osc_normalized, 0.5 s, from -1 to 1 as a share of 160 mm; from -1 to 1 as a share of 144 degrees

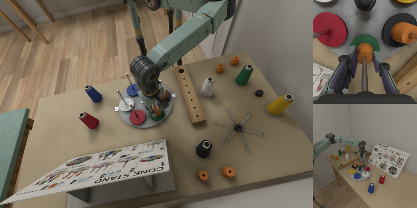R 730 -129 65, 0 0 -100, -50 87 0, 33. Base. Camera 1045 -108 646, -50 -2 -87, 18 97 -13

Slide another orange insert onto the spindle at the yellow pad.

[0.000, -0.001, -0.003, 0.000, 0.000, 0.000, 0.20, 0.000, 0.000, 0.000]
